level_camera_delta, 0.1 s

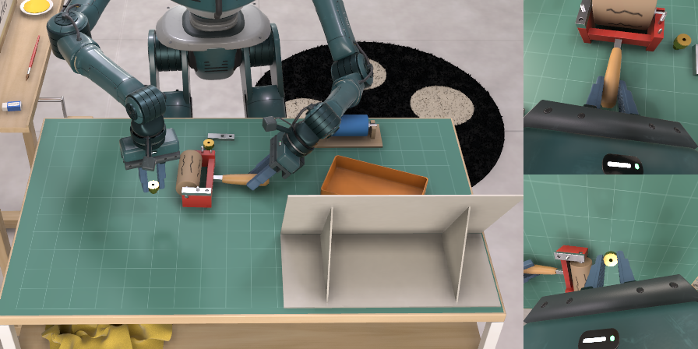R -204 1256 1287, 0 100 0, -95 -1 -32, 23. L 3 1325 1374, -69 72 -12, 2 18 98, 25. Base. Camera 1344, 1 69 72, 100 -2 0

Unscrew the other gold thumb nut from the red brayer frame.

R495535498500514500477 L500501500500501499475 B500500500
